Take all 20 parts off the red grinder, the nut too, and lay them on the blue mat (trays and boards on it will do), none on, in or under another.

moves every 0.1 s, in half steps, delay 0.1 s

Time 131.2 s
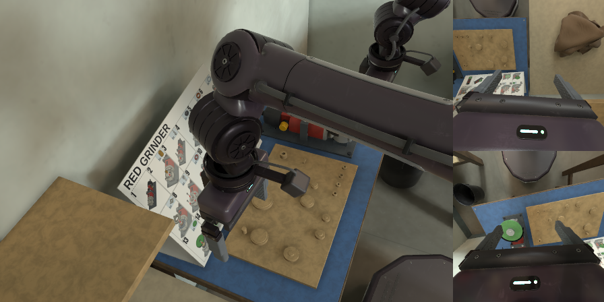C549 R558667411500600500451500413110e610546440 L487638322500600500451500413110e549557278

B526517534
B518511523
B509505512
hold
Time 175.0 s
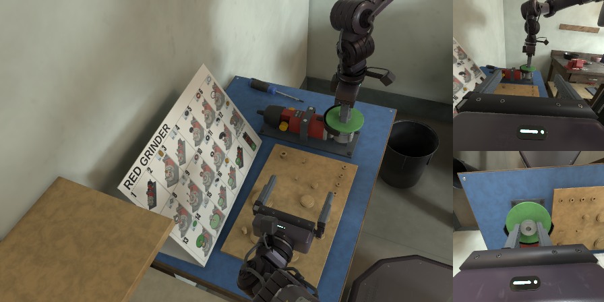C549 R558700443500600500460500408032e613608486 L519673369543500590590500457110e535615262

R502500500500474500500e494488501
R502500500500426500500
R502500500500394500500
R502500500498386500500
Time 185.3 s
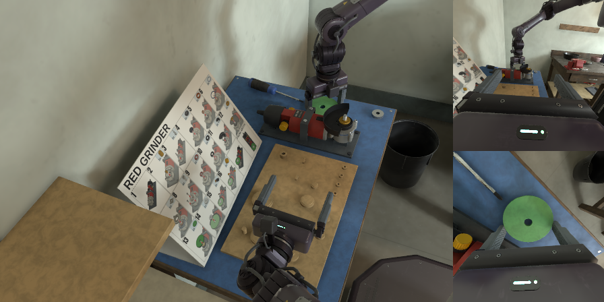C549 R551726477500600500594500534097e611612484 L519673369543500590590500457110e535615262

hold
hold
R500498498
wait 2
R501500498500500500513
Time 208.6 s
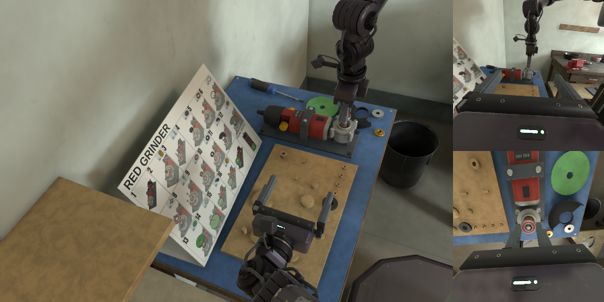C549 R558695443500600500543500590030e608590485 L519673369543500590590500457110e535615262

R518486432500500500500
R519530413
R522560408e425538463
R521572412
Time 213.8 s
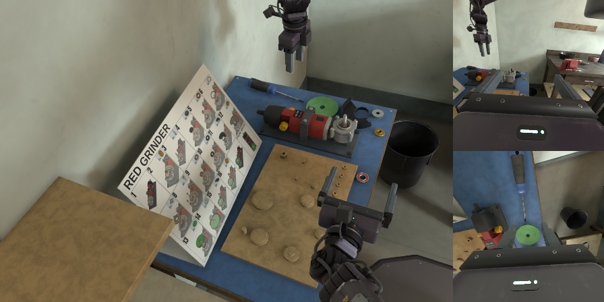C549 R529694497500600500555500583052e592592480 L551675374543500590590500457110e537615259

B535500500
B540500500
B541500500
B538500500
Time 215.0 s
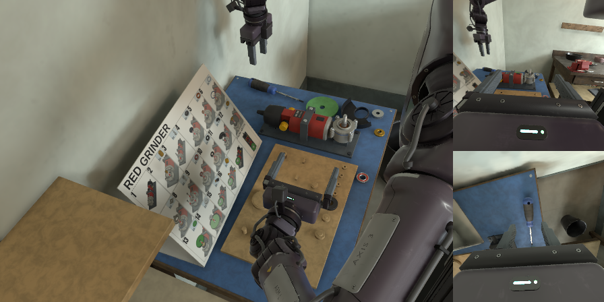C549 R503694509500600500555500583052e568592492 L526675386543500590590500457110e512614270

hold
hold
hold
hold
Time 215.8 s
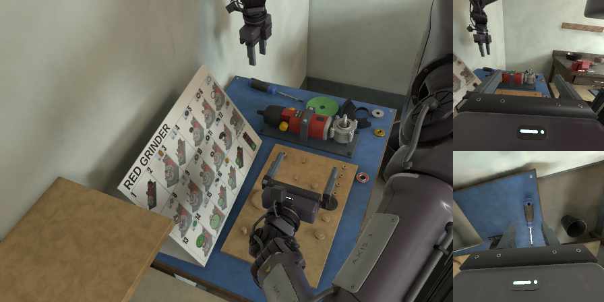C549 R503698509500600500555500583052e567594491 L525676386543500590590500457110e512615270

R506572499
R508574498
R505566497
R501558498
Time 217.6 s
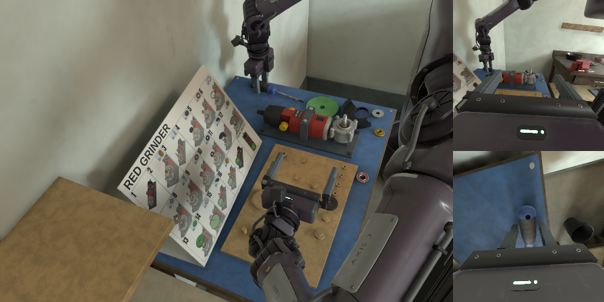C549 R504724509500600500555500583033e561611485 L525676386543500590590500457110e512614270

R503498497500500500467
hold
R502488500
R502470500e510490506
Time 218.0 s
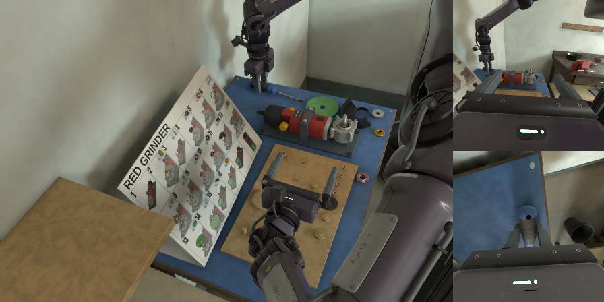C549 R504724509500600500555500583032e561610485 L525676386543500590590500457110e512615270

R504446499
R509428496500498500500
R513416493
R516412492500500500500
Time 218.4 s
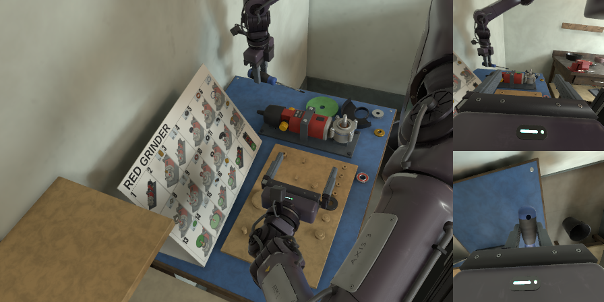C549 R505709508499600500554500584032e568601491 L525676386543500590590500457110e512615270

R515420492
R513438493
R509462494
R503484497
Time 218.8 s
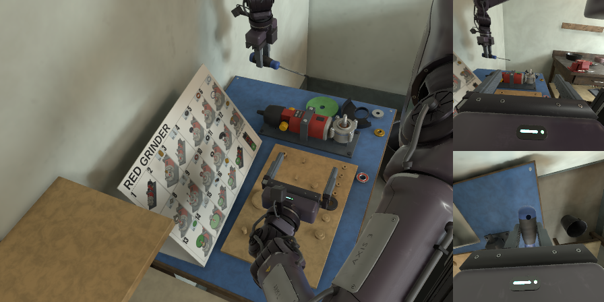C549 R507696507500600500555500584032e574594495 L525675386543500590590500457110e512615270

hold
hold
hold
hold
B499500500
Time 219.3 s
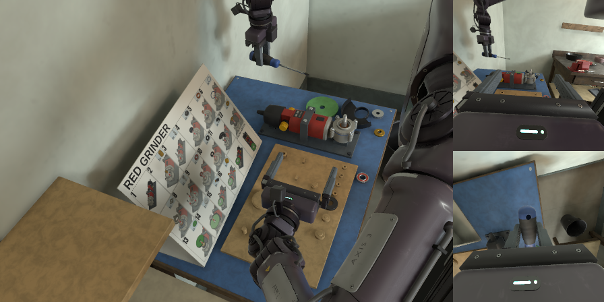C549 R507696507500600500555500584032e573594495 L525676386543500590590500457110e512615270

B491500500
B477501500
R509494496 B462501499
B451501499
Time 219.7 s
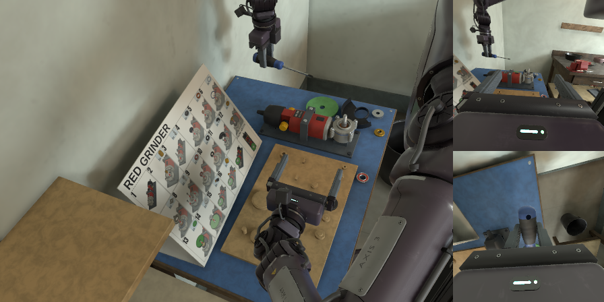C549 R514697504500600500555500584032e582593491 L531676383544500590590499456110e520614266

B448501499
B453501500
B464501500
B479501500
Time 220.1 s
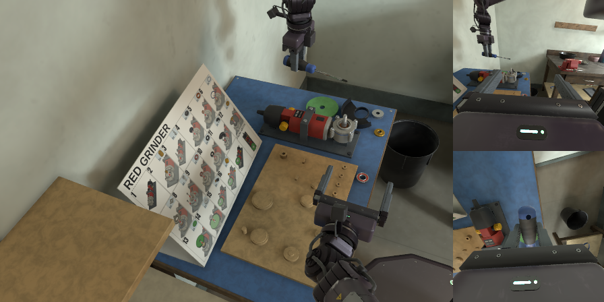C549 R535695493499600500555500584032e600594482 L553675372543500590590500457110e538615257

hold
hold
hold
hold
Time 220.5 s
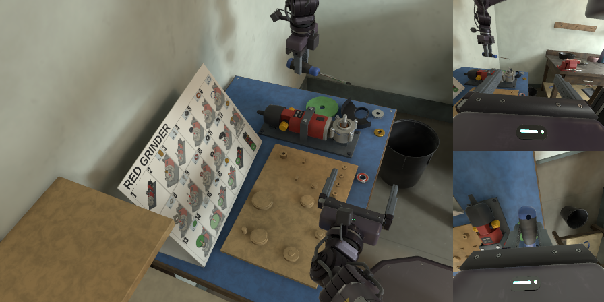C549 R534697494500600500555500584032e601594481 L551676373543500590590499457110e539615257

hold
hold
hold
hold
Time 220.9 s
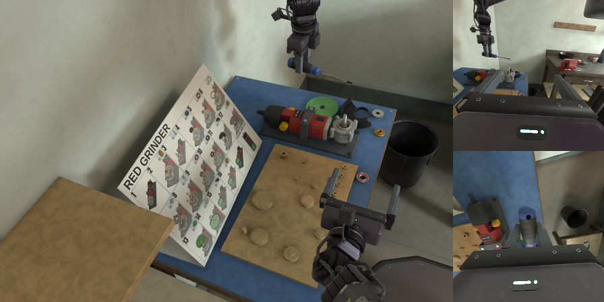C549 R535695493499600500555500584032e602594481 L553675372543500590590500457110e540614257

hold
hold
R503484487504492509500 L497498513500500500460
R504466474511482520500 L489496532500500500460
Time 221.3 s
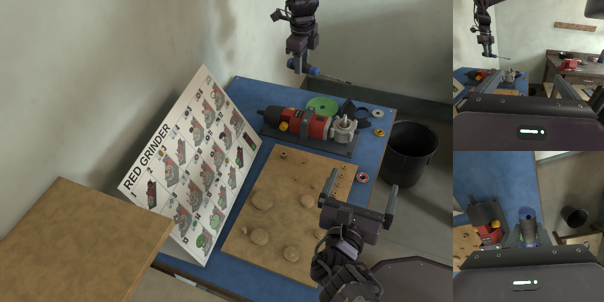C549 R534695492497600501553500585032e604593482 L552676374543500590590499457110e539615257

R502450460516472531500 L483494546500500502460
R499436449518466541500 L475494556
R497428437516460548500 L469494566500500500460
R495428431513454550500 L467494572500498500460
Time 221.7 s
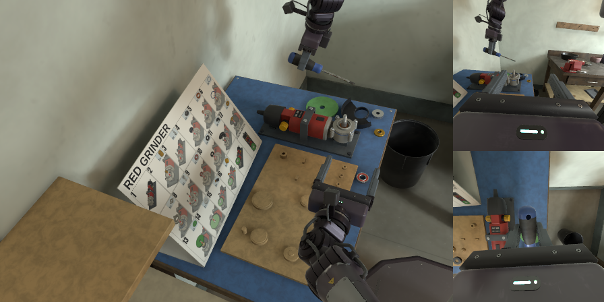C549 R534682482467594510530500596032e626589488 L546674386544500590590500456074e534621265

R496432427507450554500 L466494577500498500460
R497438424503446555500 L466492577500500500466
R499444424499444552500 L465494575
R501450423492442551500 L467494572
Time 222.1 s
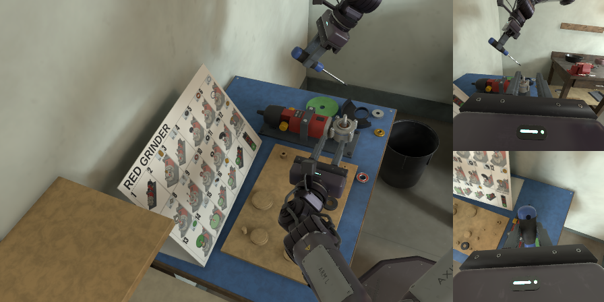C549 R533668466432573493490500600032e651594487 L538673403544500590590500456026e528627277

R503458423486438551500 L469494566
R507462422481436548500 L473494556
R512468423476434543500 L478496545498498500500
R514472424473432540500 L484496533
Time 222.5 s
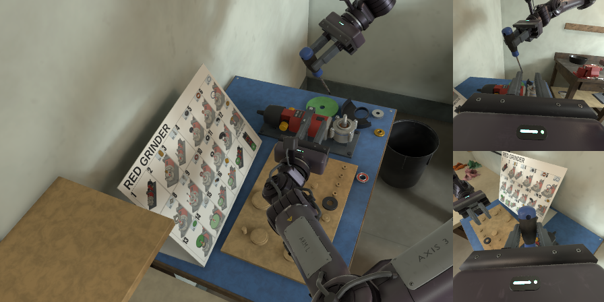C549 R534659449424542451446501584032e657597485 L532672416544500590590500456026e525631288

R516476426468432535500 L491496515
R520480431466436529500 L498498500
R519484444472448521500
R516486459479462514500
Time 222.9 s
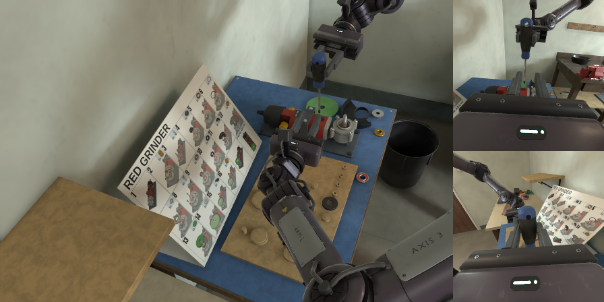C549 R537655436450511414414500551032e642600488 L531672419543500590590500457026e524631290

R511492477487480507500
hold
hold
hold
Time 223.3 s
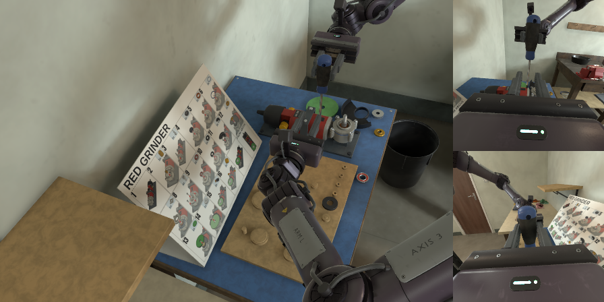C549 R539654433457505410410500543032e638602488 L531672418543500590590500457026e524631290

hold
hold
R499498496 L500500498
R499496494
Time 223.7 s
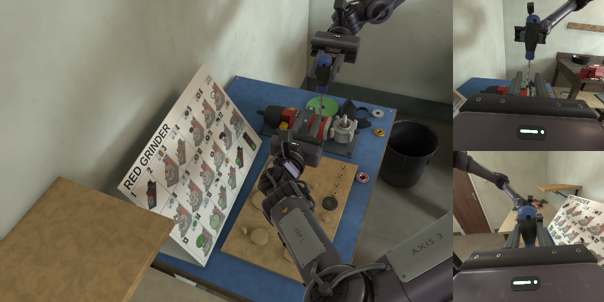C549 R538654433457505410410500543032e638602488 L531672418543500590590500457026e524631290

L501498496
hold
hold
hold
L510500514
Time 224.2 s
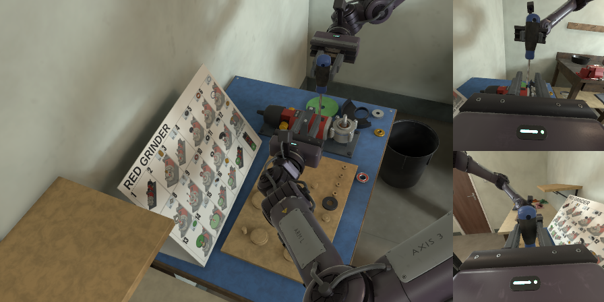C549 R538654433457505410410500543032e638602488 L531672418543500590590500457026e524631289

L519500534
L528500553
L533500564
L531500558
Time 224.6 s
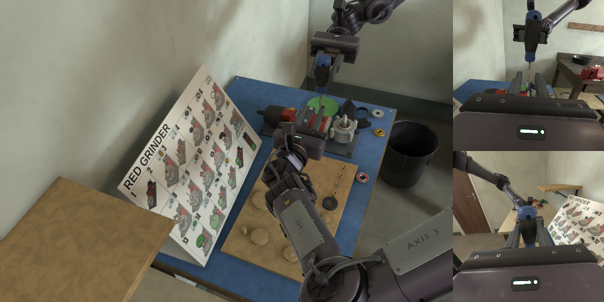C549 R538654433457505410410500543032e638602488 L535673427543500590590500457026e524634298

L526498547
L519498534
L514498523
L507500511
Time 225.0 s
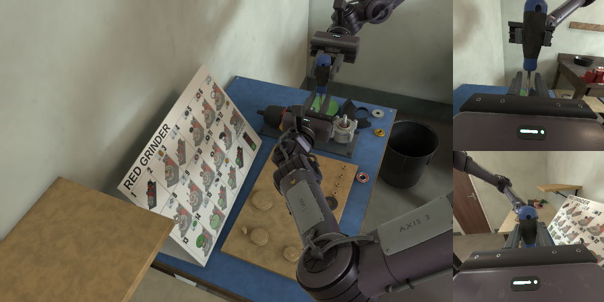C549 R538654433457505410410500543032e638602488 L540673438543500590590500457026e524637305

hold
hold
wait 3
L503496497
hold
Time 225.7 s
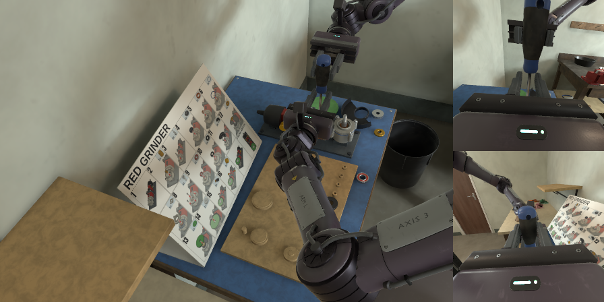C549 R538654433457505410410500543032e638602488 L541673439543500590590500457026e524637306

L501498496
hold
hold
L501498498502500500474
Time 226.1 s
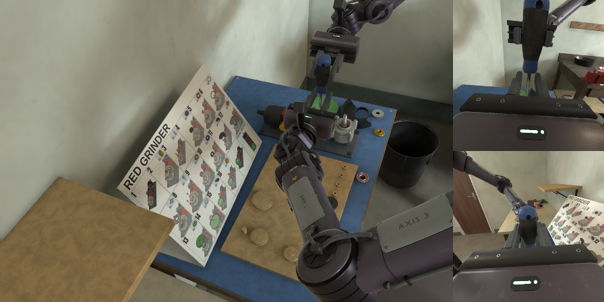C549 R538654433457505410410500543032e638602488 L541673439543500590590500457026e524637306

hold
hold
hold
hold
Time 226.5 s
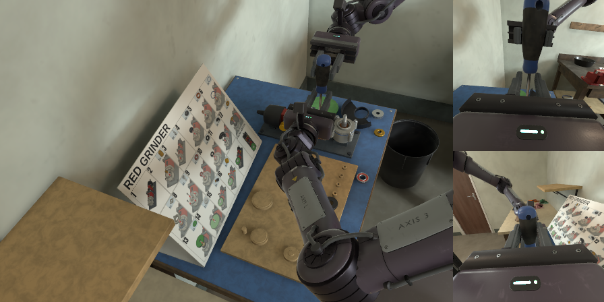C549 R538654433457505410410500543032e638602488 L541673439543500590590500457017e525637306

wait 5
R501498498500500500513
hold
hold
L501498498500500502500
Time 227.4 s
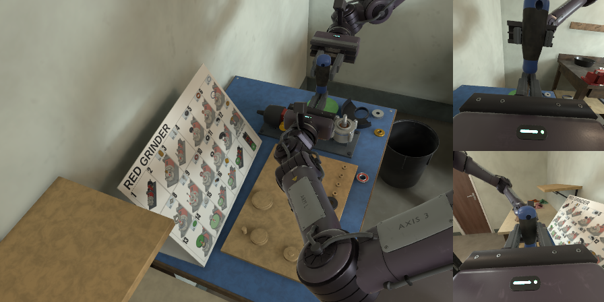C549 R538654433457505410410500543032e638602488 L541673439543500590590500457005e525637306

hold
hold
R501500496511500495500 L501498496
R501502496528500487500
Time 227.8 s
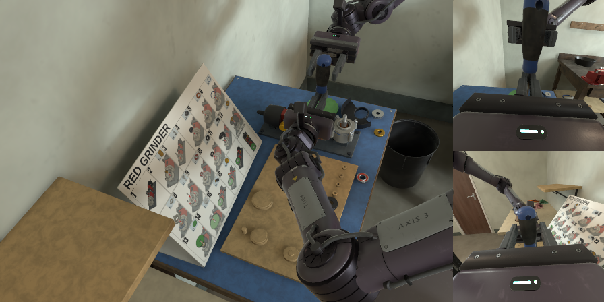C549 R538654433457506410410500543045e638601488 L541673439543500590590500457005e525637306

R500504494541500482500
R500506494550500477500
R503506495555498474500
R503508497559498471500 L501498498
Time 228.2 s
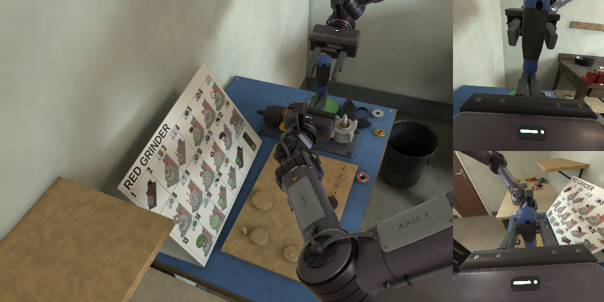C549 R538655432460540417410500543045e639590488 L541673439543500590590500457005e525637306

R502510500559500473500
R502508501557500473500
R505506503557500473500
R505506503557500473500
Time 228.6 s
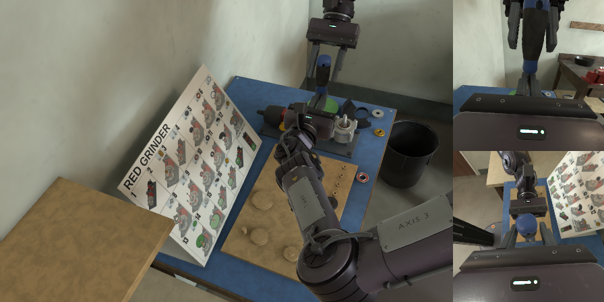C549 R538657433471574439410500543045e632582488 L541673439543500590590500457005e525637306

R505508503557500473500
R505506503557500473500
R505504505553500474500
R505502503544500479500
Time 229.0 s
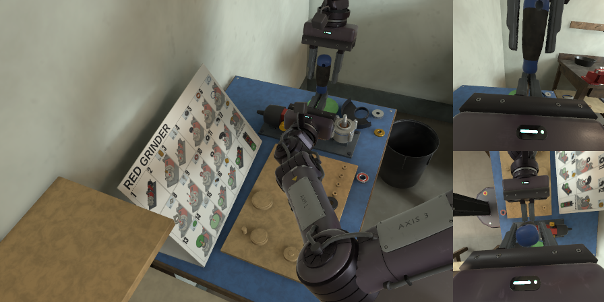C549 R539659435491598482410500543045e607565477 L541673439543500590590500457005e525637306

R504500501532500486500
R504500501
R504500501503500497500
hold
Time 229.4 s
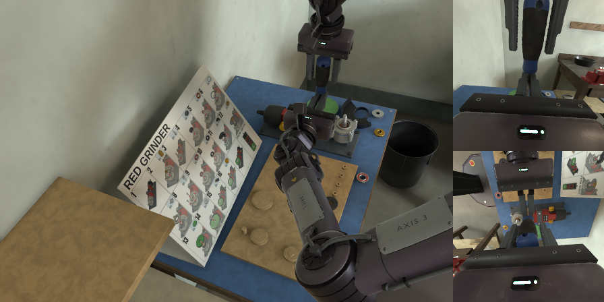C549 R539659435500600500410500543045e599562471 L541673438543500590590500457005e525637306

hold
R501500498500500500460
R501498498500500500460
R501498498500500500460
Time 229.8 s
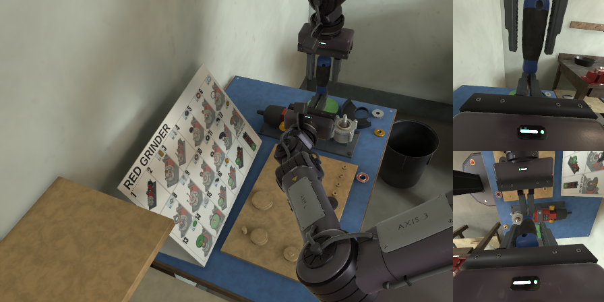C549 R539660435500600500410500543045e599562471 L541673438543500590590500457005e525637306

hold
hold
R502498500500500502467
hold
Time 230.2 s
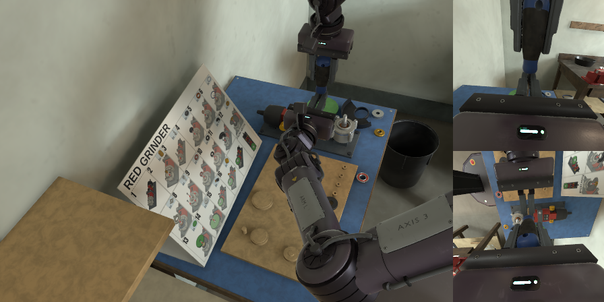C549 R539660435500600500410500543033e599562471 L541673438543500590590500457005e525637306

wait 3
L501498498500500500540
L503498497500500500540
L503498497500500500540
L503498497500500500540
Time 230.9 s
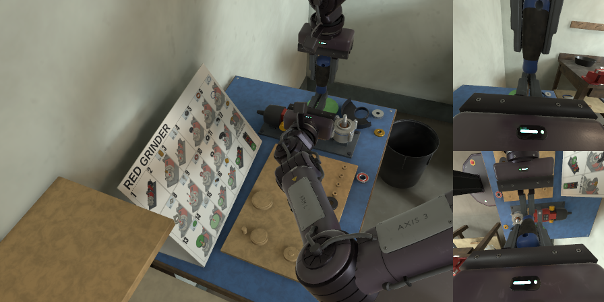C549 R539660435500600500410500543032e599562471 L541673438543500590590500457007e525637306

L501498498500500500540
L500500498500500500540
L500500500500500500539
L502498500
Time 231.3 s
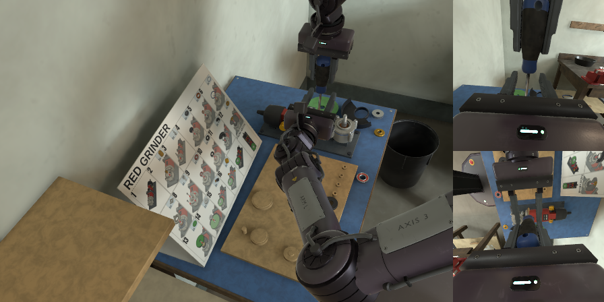C549 R539660435500600501410500543032e599562471 L541673438543500590590500457056e525637306

hold
hold
L497498488
R503500497 L489498472
